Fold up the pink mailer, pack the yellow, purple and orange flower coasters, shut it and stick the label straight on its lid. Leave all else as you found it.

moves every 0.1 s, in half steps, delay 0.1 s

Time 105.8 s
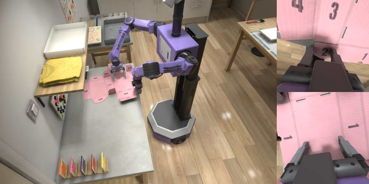C548 R444785549512591460404500471094e474701638 L484786511498600507471493595054e507675449

L492462515
L490454521e510478497
L486448531e508478503
L483446540e503480510
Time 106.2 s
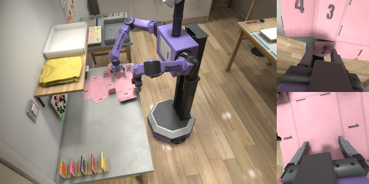C548 R444785549512591460404500471094e474701638 L484780513498600507471493595055e509672449

L480450552e498480522
L477456564e490486533
L474468571e485494543
L471480577e480502550
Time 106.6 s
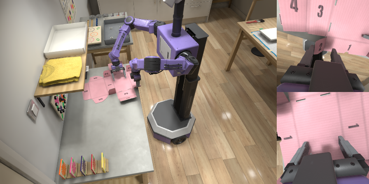C548 R444785549512591460404500471094e474701638 L482771520498600507471493595054e509668452

L471496579e476512556
L471510577e473520559
L474526573e471530561
L476540566e473534559
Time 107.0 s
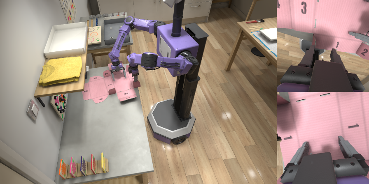C548 R444785549512591460404500471094e474701638 L478769532498600507471492595052e505669461

L479552558e473544557
L482564548e476548552
L486568537e479552544
L489562525
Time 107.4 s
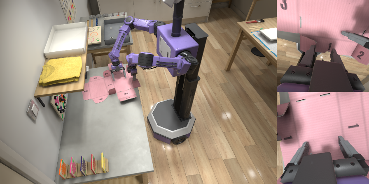C548 R444785549512591460404500471094e474701638 L475777542498600508471492595052e501675471

L493528511
L496484500
L502428478e518450464
L508396461500506500540e529432443
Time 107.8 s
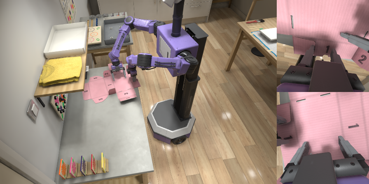C548 R444785549512591460404500471094e474701638 L474781544498600508471491595052e499679475

L507406457496536504540e525450440
L504440462489570505537e515480455
L502474468485596506500e503506470
L499490470483608508500e501514476
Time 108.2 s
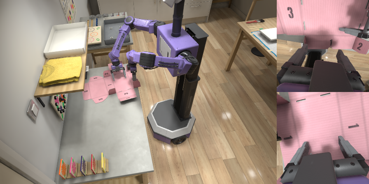C548 R444785549512591460404500471094e474701638 L476767538497600506493494600094e503671466

L502496466483612508500e499520476
L504502462481614510500e501520470
L507510457481612508500e502522462
L510518451483612508500e505526458
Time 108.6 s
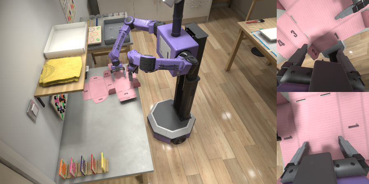C548 R444785549512591460404500471094e474701638 L477766532493600499552504585094e503674462

L515534437483610508500e511530443
L522546430483604508500e516532433
L518540444489576507500
L510524467494542503500
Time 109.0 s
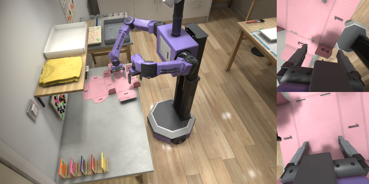C548 R444785549512591460404500471094e474701638 L480771523486599496591514539094e505678454

hold
hold
hold
hold
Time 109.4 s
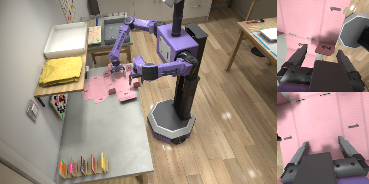C548 R444785549512591460404500471094e474701638 L481773520485599496595516528094e506680450

L488504497
L479504494
L469492490
L459478489
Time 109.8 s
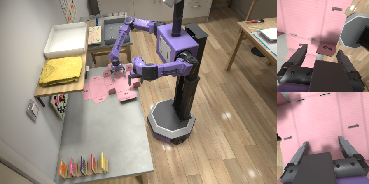C548 R444785549512591460404500471094e474701638 L479773520485599495595516528094e506681450

L447464486
L432462480e505496493
L418470477e503504492
L414480476e498510498
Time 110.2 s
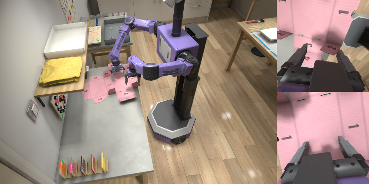C548 R444785549512591460404500472094e474701638 L472767518486599496595515528094e507679449

L428492480e496510504
hold
L501502508500498502500
L545506533500498500486
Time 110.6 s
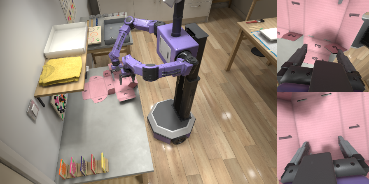C548 R444785549512591460404500472093e474701638 L463765515487599496595514528094e506680448

L578526577e480494548
L590552615500500500467e464512586
L579584640501500494500e453544615
L555604639503500490496e456568624
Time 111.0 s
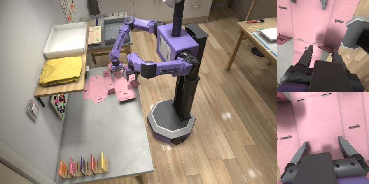C548 R444785549512591460404500472093e474701638 L474769527487599496595514529060e504679454

L521592599503500490500e469568593
L496568552503500494496e484554551
L484536514
L480512498
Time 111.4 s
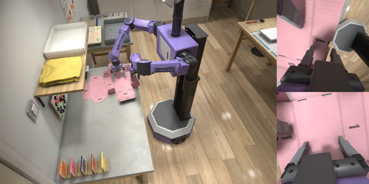C548 R444785549512591460404500472093e474701638 L478783543492600496595509529052e498689471

L479488494
L477472493
L471462491
L463458490502500498500
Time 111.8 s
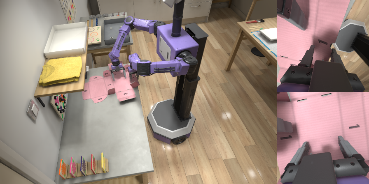C548 R444785549512591460404500472093e474701638 L476781542492600497595509529053e498690471

L455466487505500491500
L451476484506500485460
L459486487506500485460
L471496491503498492461
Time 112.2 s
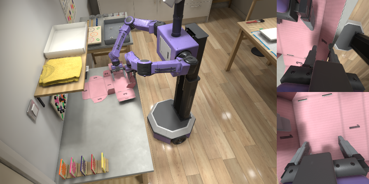C548 R444785549512591460404500472093e474701638 L471775541498600499596503528024e499688469

Le501508494
L494502497
L500502500500498498500
R502514500 L500504500
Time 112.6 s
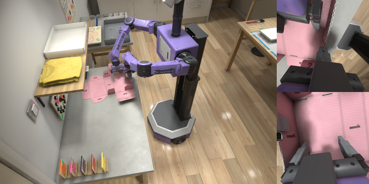C548 R444785549512591460404500472093e474701638 L468775540499600500596501528003e499690468

R502492500 L500512500
R496472500502498500500 L500518500
R468464502516498500500 L500520500
R433466506534496498500e463472439
R406480511549496497500e447474399
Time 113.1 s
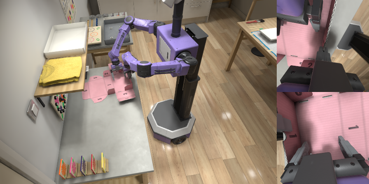C548 R444782549512591461404500471094e474699638 L468775540499600500596501527003e499690468

R394486514557496496500e447476381
R393488522555496498500
R398490533551498498500
R415498557536498500500
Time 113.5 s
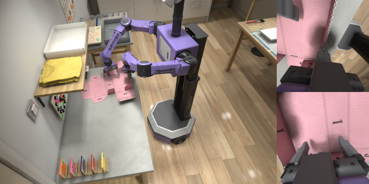C548 R428779551515598489405511470094e466695621 L468775540499600500596501527003e498689468

R433506573
R458510566
R479508542502500500500 L502520500
hold
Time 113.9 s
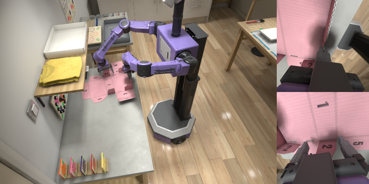C548 R417779560515599504405515471094e464695614 L468775540499600500596501527003e498689468

R496502504
hold
hold
R496502504500502500500
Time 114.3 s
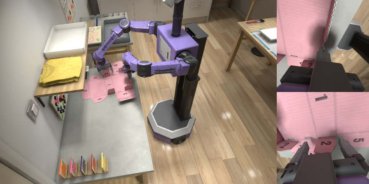C548 R416779562515599504405515471094e464695614 L468775540499600500596501527003e498689468

R495502506500506500500
R503502508
R511500507e504502519
R515488508
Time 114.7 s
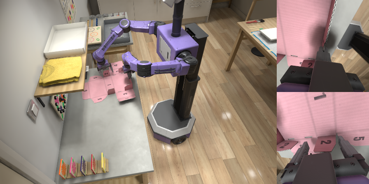C548 R416779563515599504405515474094e464695615 L468775540499600500596501527003e498689468

R517474506
R521460506
R531456508
R543456511
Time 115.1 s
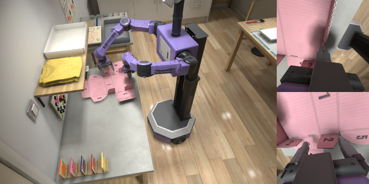C548 R419774564514599504405514474094e465693619 L467775540499600500596501527003e498689468

R553460514500500496494
R560470517
R563478515500500496486
R563492515e520494540
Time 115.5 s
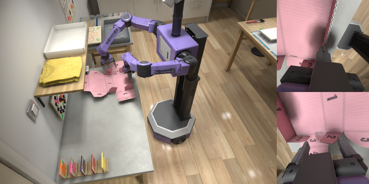C548 R426767566513599503404514474080e468688626 L468775540500600500596500527003e498690468

R559504515502500496489
R553516514500500496500
R547524513500500500500
R545528511498500504500
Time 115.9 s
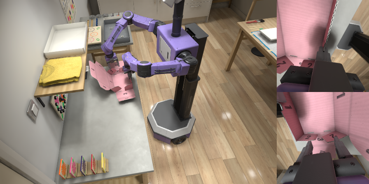C548 R435766568513599503404513474068e472686632 L468775540499600500596501527003e498690468

R541532513497498510500
R529534509496500514500
R515534506496500518500
R504528502496500514500
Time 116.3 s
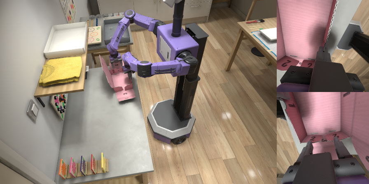C548 R442769569505600501404505474067e475687638 L468775540499600500596501527003e498690468

R498524502
hold
hold
hold
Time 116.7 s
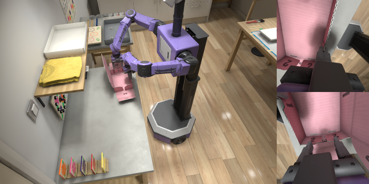C548 R442770569498600500403498474067e477688641 L468775540499600500596501527003e498690468

L498516500500496498531
hold
L496514500500496498500
hold
L496500500
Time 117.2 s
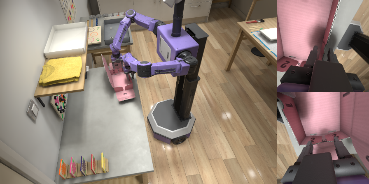C548 R442770569498600500403498474067e477688641 L468777540499600500596501528034e498691468

L496488500
L494470497e503484492
L490440481500494498500e509468473
L488418460502484498500e515454457
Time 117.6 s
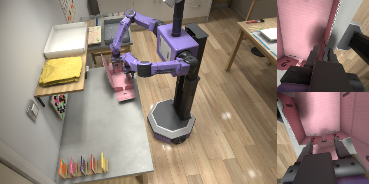C548 R442770569498600500403498474067e477688641 L468775540499600500596501529034e498690468

L483424434504462496500e523450436
L486446414509440495473e531458419
L485474400511424493500
L488492394511416491500
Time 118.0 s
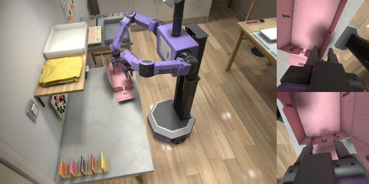C548 R442770569498600500404498474067e477688641 L467763532500600502590499544033e502683459

L486500394511414491500e546482413
L488506394511412491500e550488415
L486506392511412491500e551492421
L488506392511414491500e557490424
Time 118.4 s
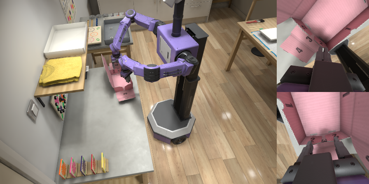C548 R442770569498600500403498474067e477688641 L466762514501600510560492580004e509679444

L486510392511414491500e558494428
L488516394511414491500e560498432
L490526396511414493500e557502440
L494538397511418493500e557512442
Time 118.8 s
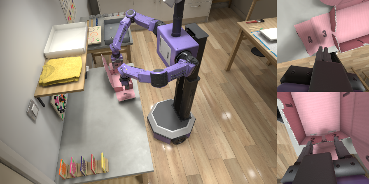C548 R442770569498600500403498474067e477688641 L464763497499599516515484598004e518678432

L500556395507440495500e552522448
L504566396e546536453
L503554424e530530469
L501534456e516518484
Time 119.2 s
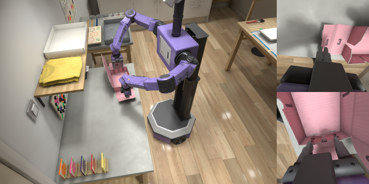C548 R442770569498600500403498474067e477688641 L464770480495598520478479595004e527681423

hold
hold
hold
hold
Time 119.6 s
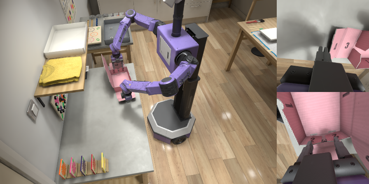C548 R442770569498600500403498474067e477688641 L465774475495598520477479595004e529683421

hold
hold
L494502501
hold
L494504501
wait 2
L493528511
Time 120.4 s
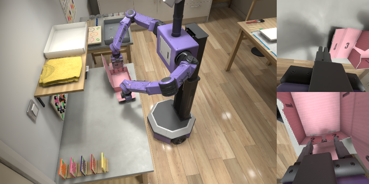C548 R442770569498600500403498474067e477688641 L465774475495598520477479595004e529683421

L492550521
L488548531
L486524533
L486492539
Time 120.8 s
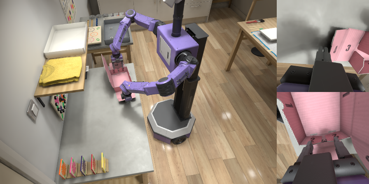C548 R442770569498600500403498474067e477688641 L464780478495598520477480595004e525685424

L485472543e484488516
L481458558
L480456568500500500510
L480452566
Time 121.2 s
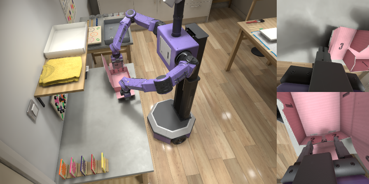C548 R442770569498600500403498474067e477688641 L462776485495598520477480595005e522683427

L481452558500500500518
L485456547
L485462541502500498519
L485472541508500501500e493496509
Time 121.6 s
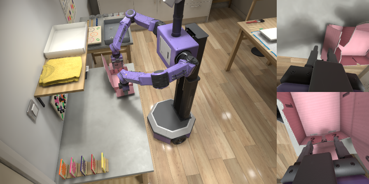C548 R442770569498600500404498474067e477688641 L460768494494598519477480595045e518679432

L483482542512500501514e494510503
L483494546518500504500
L482502552522500504500
L479512564522500504500
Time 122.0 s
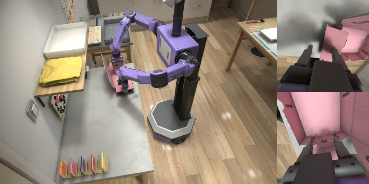C548 R442770569498600500404498474067e477688641 L458765501493596526477473594064e517679433

L478520574520500504491
L477528580510500501500e461524542
L477534576500500500500e455520555
L481536560484500496500
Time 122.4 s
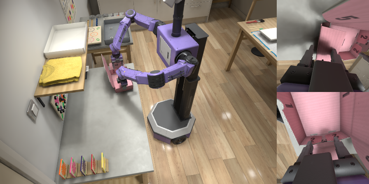C548 R442770569498600500404498474067e477688641 L455767513491593535477464591055e513682436

L484536538472500495495
L482534516462500498500
L476530499457498505495
L475528491452496513500
